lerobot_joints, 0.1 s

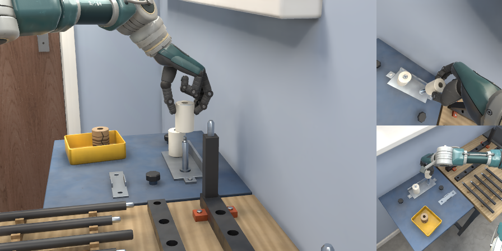R joints -27 109 29 107 77 -63 55, 529 -390 947, -1 0 -100, 93 -36 -1, 32, tips 15 23 124, 24 70 125, 6 71 125, -10 42 56, -22 41 51. Torso joints 563. Base. Camera 10 -1204 1197, 52 80 -29, 84 -54 0
{"j1.pos": -27.0, "j2.pos": 109.1, "j3.pos": 29.2, "j4.pos": 107.2, "j5.pos": 77.0, "j6.pos": -62.5, "j7.pos": 55.0, "grip.pos": 33, "thumb_x.pos": 14.8, "thumb_y.pos": 23.2, "thumb_z.pos": 124.1, "index_x.pos": 24.5, "index_y.pos": 69.6, "index_z.pos": 125.2, "middle_x.pos": 6.3, "middle_y.pos": 70.7, "middle_z.pos": 125.3, "ring_x.pos": -10.2, "ring_y.pos": 41.8, "ring_z.pos": 56.4, "little_x.pos": -21.7, "little_y.pos": 41.4, "little_z.pos": 51.3, "t1.pos": 563.4, "forward.pos": 0.0, "left.pos": 0.0, "turn_left.pos": 0.0}

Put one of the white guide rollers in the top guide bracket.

{"j1.pos": -27.8, "j2.pos": 108.6, "j3.pos": 28.7, "j4.pos": 107.4, "j5.pos": 75.8, "j6.pos": -61.1, "j7.pos": 55.1, "grip.pos": 18, "thumb_x.pos": 17.2, "thumb_y.pos": 44.0, "thumb_z.pos": 118.2, "index_x.pos": 22.9, "index_y.pos": 58.4, "index_z.pos": 122.4, "middle_x.pos": 5.9, "middle_y.pos": 59.0, "middle_z.pos": 121.4, "ring_x.pos": -10.1, "ring_y.pos": 43.3, "ring_z.pos": 55.6, "little_x.pos": -20.9, "little_y.pos": 40.5, "little_z.pos": 52.0, "t1.pos": 563.5, "forward.pos": 0.0, "left.pos": 0.0, "turn_left.pos": 0.0}
